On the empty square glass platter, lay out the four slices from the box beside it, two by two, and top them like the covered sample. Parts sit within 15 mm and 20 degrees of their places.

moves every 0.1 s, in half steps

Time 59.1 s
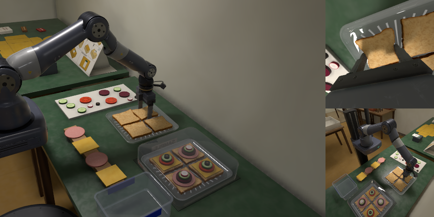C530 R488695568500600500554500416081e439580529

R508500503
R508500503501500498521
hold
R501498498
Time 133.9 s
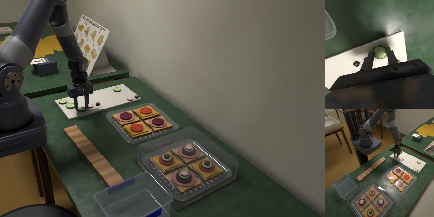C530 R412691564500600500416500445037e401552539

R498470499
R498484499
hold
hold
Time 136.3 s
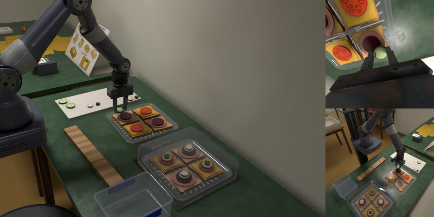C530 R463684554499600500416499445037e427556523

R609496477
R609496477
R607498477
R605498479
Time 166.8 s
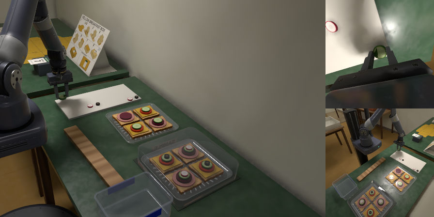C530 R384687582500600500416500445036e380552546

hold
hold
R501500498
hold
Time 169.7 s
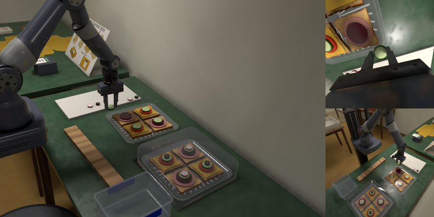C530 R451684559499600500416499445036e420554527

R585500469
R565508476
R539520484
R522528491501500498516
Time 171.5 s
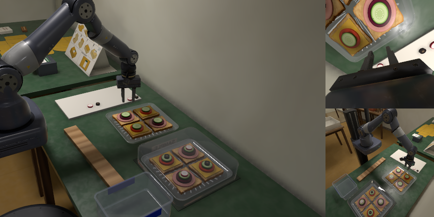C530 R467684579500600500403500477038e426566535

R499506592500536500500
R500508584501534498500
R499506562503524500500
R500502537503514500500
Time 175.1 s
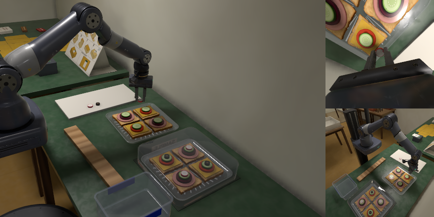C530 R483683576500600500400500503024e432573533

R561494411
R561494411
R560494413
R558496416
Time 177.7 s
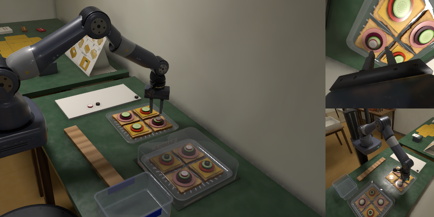C530 R501682554500600500400500503032e443573517

R449496599
R448502601
R446504599
R446504599
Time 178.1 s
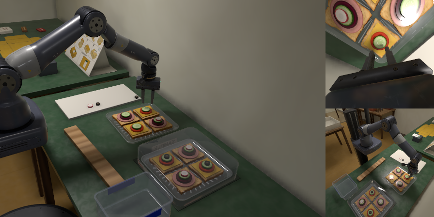C530 R490682576500600500400500503032e437576529

R449506599
R448508601
R450508595
R453506587
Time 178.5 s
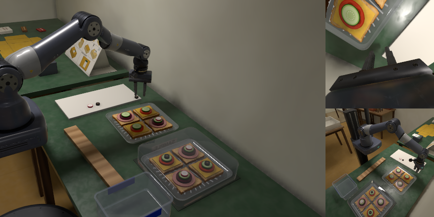C530 R479684597500600500400500504032e430583541

R464506565
R476504542
R488502519
R496498505
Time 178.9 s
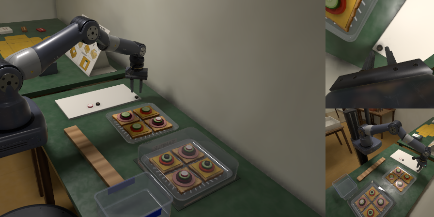C530 R474685606500600500400500504032e427589546

hold
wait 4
R501498496
hold
hold
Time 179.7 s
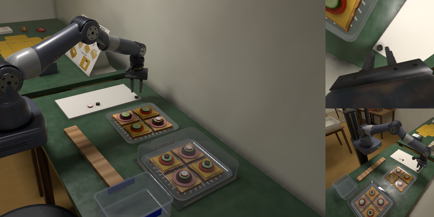C530 R475685605500600500400500503032e427589546

hold
R501514498
R501532498
R500540497
R500532497
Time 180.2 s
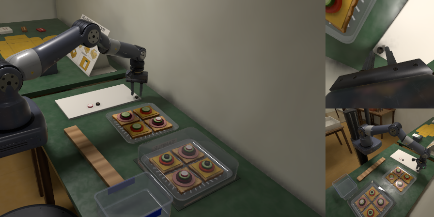C530 R475691606500600500400500503032e428593547

R500518497500500500500
hold
hold
R498498499500500500487
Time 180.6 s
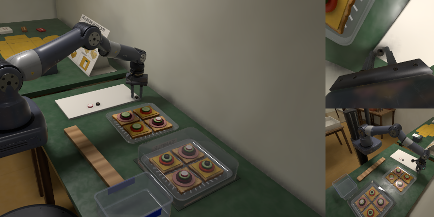C530 R475693605500600500400500503032e428595547

hold
hold
hold
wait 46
R500496497
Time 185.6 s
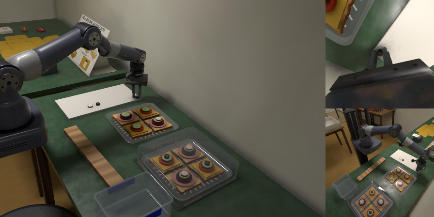C530 R475693606500600500400500503019e428595547

R500482497
R500468497
R500464497
R500470497
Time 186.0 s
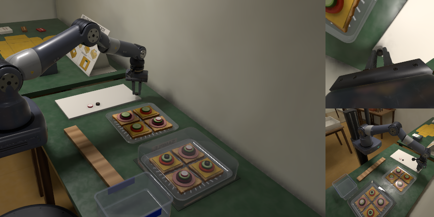C530 R475688606500600500400500503019e428591546

R500482497
hold
hold
hold
R501496478
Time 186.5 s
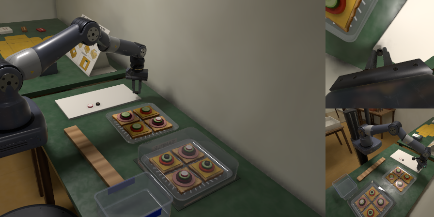C530 R475686605500600500400500503019e428590546

R503492452
R507486420
R511484398
R512484387
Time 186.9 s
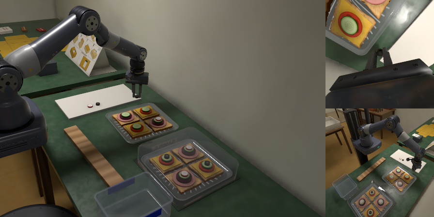C530 R477684587500600500400500503019e429578539

R510488383
R510490383
R510492386
R512492387
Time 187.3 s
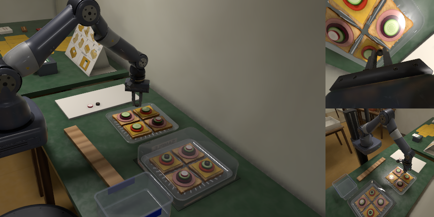C530 R479682563500600500400500503019e432565527

R510494386
R510494386
R510496393
R508502409
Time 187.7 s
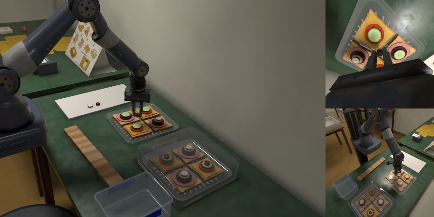C530 R481682539500600500400500504019e435558514

R504510431
R504520458
R501528476500500500512
R500520490
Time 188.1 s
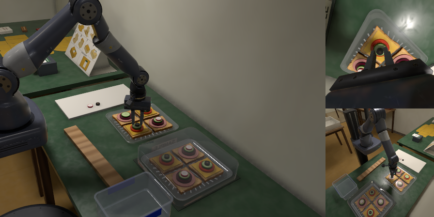C530 R482687531500600500400500503029e438559509

hold
hold
hold
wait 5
R491484506
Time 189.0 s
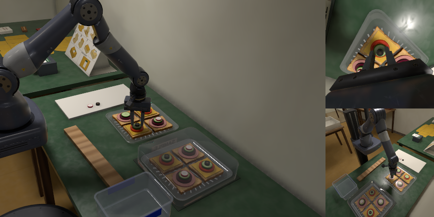C530 R482687531500600500400500503031e438559509

R480470517
R456472539500504500500
R433484560500508500500
R420494570500508500500
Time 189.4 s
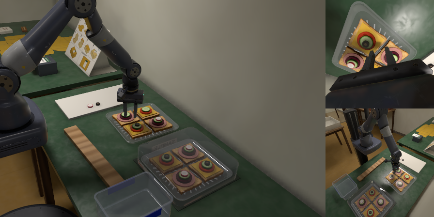C530 R471682541500600500400500507031e432554513

R418500574500508500500
R418504574500508500500
R418504574500508500500
R418504574502508501500
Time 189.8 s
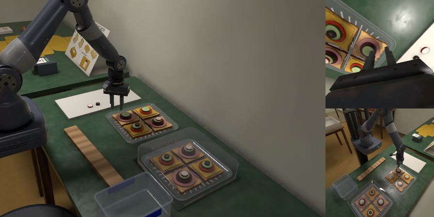C530 R454683558500600500401501513031e422553524

R419506572502506501500
R422508572500506500500
R422506572500508500500
R427506565502508501500
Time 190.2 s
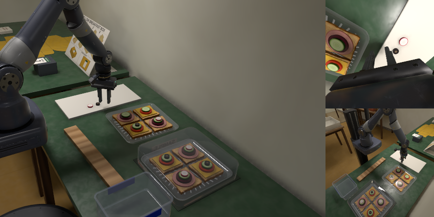C530 R439684572501600499402501518031e413554535

R435506557502506501500
R453504540
R472500524500502500500
R487500510
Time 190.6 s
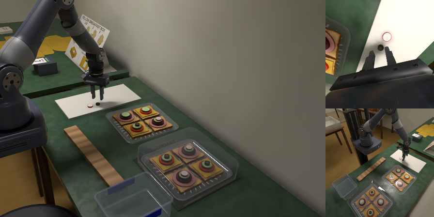C530 R428685582500600500402501521031e406556541

R496500502
R500498497502500501500
hold
hold
hold
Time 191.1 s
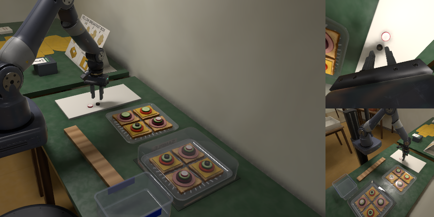C530 R428685582500600500402500521031e406556541

hold
hold
R502500497
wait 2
R500498497
hold
R498506496
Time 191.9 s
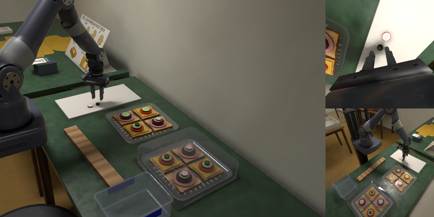C530 R428686582500600500402500521031e406556541

R498524496
R497536498
R497536498
R498524496
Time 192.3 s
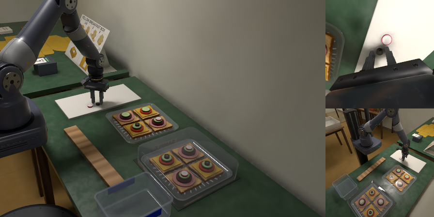C530 R427693581500600500402500521031e408561544

R500510497
hold
hold
R500498497500500500488
hold
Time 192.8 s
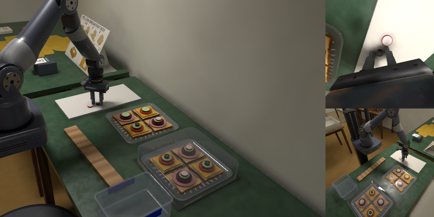C530 R427694582500600500402500521031e408562544

hold
hold
R501490498500500500497
R501474498
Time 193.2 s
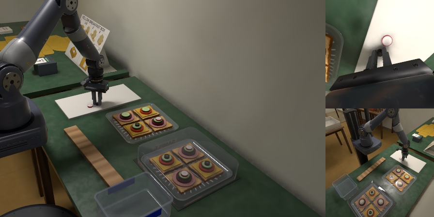C530 R427693581500600500402500521016e408561544

R500466497
R498468496
R500478497
R500488497
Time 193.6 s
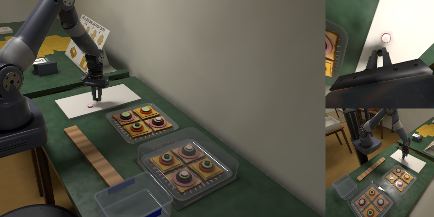C530 R427687581500600500402500521016e406557541

R500496497500500500503
hold
R500498500500500500497
hold
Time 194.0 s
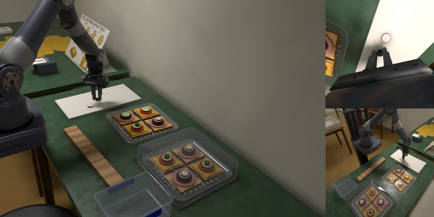C530 R427687581500600500402500521016e406557541

hold
R500500497
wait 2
R520496493502500501503
R546494489
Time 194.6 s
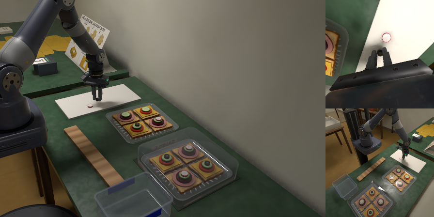C530 R429687581500600500402500521020e407557541

R576490482500500500497
R598488478
R608488475
R611490475
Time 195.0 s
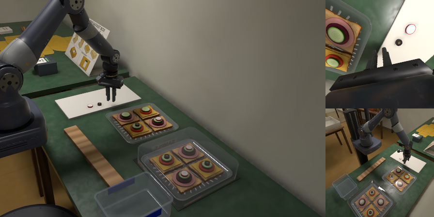C530 R449685577499600500402499521017e417559536

R611490475
R611488475501500498500
R608488475501500498503
R605490476
